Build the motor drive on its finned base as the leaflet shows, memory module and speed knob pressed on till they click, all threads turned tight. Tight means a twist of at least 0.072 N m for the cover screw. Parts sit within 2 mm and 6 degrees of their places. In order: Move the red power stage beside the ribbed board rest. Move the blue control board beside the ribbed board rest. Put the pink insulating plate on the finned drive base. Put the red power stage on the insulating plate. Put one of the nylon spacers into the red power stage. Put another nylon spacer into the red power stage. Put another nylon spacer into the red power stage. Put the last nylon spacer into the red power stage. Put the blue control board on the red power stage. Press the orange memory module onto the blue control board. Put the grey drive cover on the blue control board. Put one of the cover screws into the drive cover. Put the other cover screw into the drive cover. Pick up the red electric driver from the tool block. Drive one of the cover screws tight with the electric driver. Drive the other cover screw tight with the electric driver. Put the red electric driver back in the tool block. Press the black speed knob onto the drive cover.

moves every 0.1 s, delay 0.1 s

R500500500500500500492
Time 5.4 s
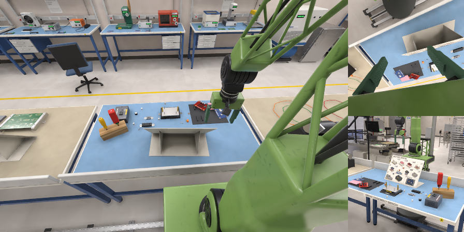C548 R551620344500600500400500505104e546467271

R500505507500504500500
R501512519500510500500
R503520532500515500500
R503526540500519500500
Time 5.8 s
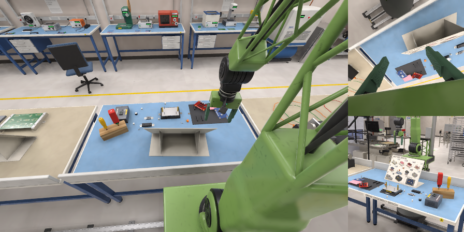C548 R551624350500600500401500515096e547468277

R503528544500521500500
R503529545501522499500
R503529545501523499500
R503529545501522500500
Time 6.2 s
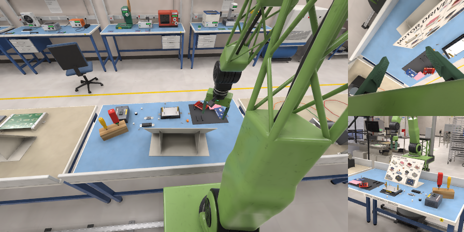C548 R553636369501600499412501547096e548473306

R504530546501522500500
R504529545501523500500
R503529545501522500500
R503529545501522499500
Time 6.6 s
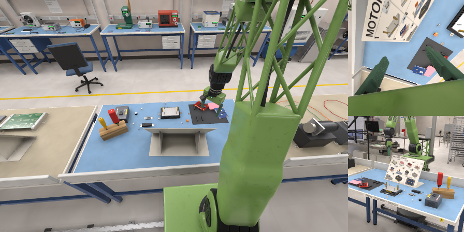C548 R554649389500600499433501574096e550483332

R503529545501523499500
R503529545501522500500
R504530546501522500500
R504529546501522500500
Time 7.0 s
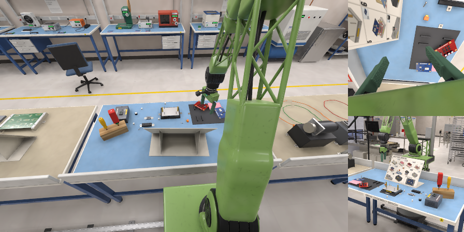C548 R556663409501600499463501593096e552495354

R503529545501522500500
R503529545501523499500
R504529546501523499500
R503529546501522500500
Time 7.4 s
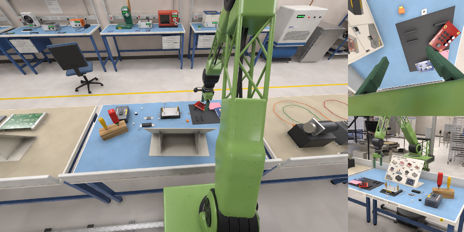C548 R557676430501600499497501600096e553509373

R504529545501522500500
R504529545501522499500
R503529545501522499500
R503529546502522500500
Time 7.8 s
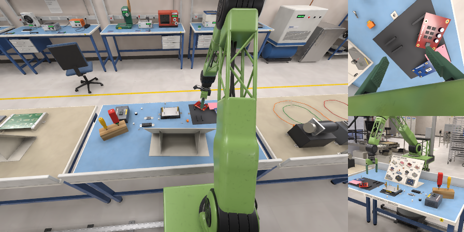C548 R559689450502600499531501595096e554525389

R503528544502522500500
R503526541501521500500
R502521535501517500500
R502516526501512500500
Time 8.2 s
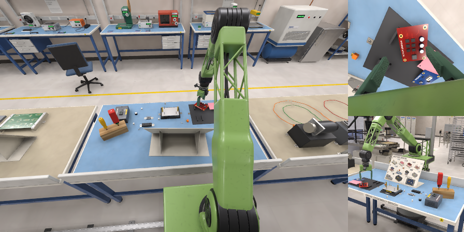C548 R560702469501600499561500580096e555541402

R502508515501507500500
R501503506
R500500501
hold
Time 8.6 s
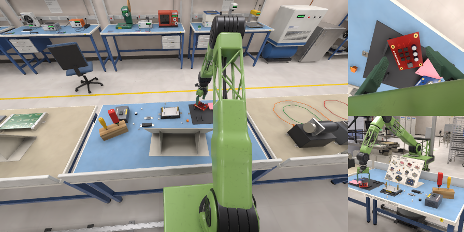C548 R561705474501600500568499574096e555548407

hold
R501505499
R503514498
R503520498
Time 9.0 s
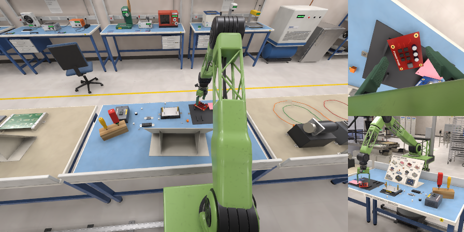C548 R561707474501600500567499574096e556549407

R502520499501500499500
R501515499
R500510500500500500500
R500506500
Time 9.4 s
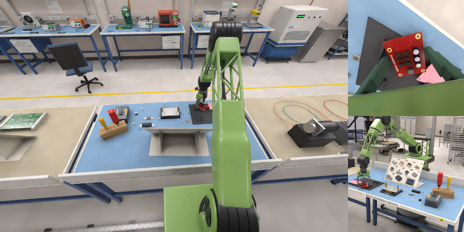C548 R562714473502600501567498574096e556554410

hold
R500500500
hold
R500500500500500500460
R500500500500500500460
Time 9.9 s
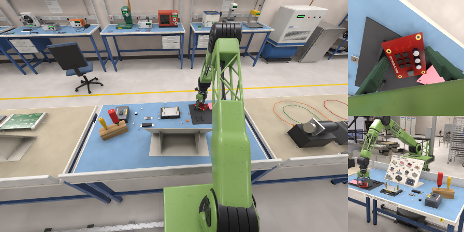C548 R562715474502600500567498574096e556555410

R500500500500500500460
R500500500500500500490
R500500500500500500490
R500500500500500500490
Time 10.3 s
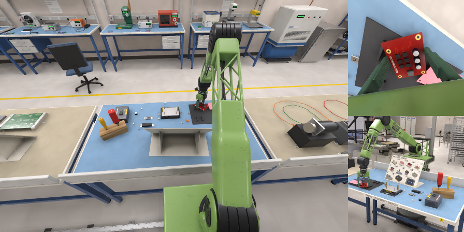C548 R562715474502600500567498574087e556555410

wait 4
R500492500500499500500
R499484499500497500500
R496485498500493500500
R493491497500488500500
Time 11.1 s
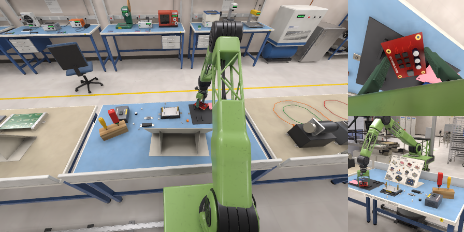C548 R562712473502600500566498575087e556552409

R490495496499482500500
R488496494499477501500
R485499493500473501500
R484500492500471501500
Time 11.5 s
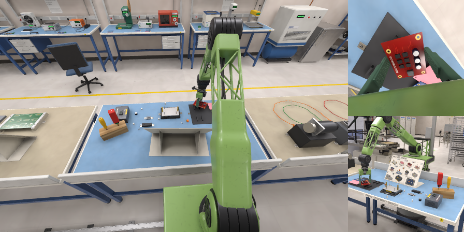C548 R558709471501600500543499590087e554549407

R486500492500473501500
R489501494499477500500
R491503496499483500500
R493505497500489501500
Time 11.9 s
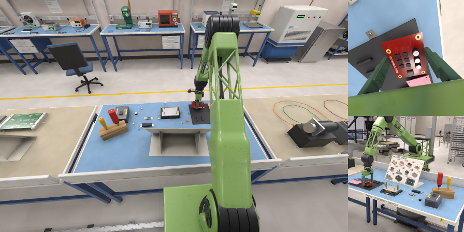C548 R551709468500600500504500600087e549548407

R497508498
R500511500500499500500
R500508500
R500503500
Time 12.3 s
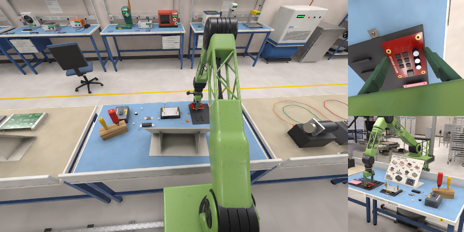C548 R550713467500600500493500600087e549550408

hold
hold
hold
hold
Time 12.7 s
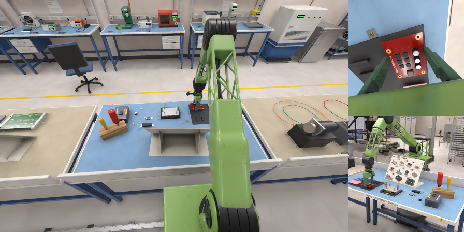C548 R550714467500600500493500600087e549551408

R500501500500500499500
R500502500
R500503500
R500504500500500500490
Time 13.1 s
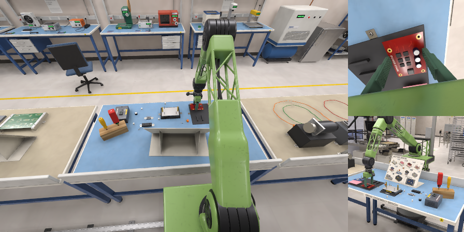C548 R550714467501600500493500600077e548551409

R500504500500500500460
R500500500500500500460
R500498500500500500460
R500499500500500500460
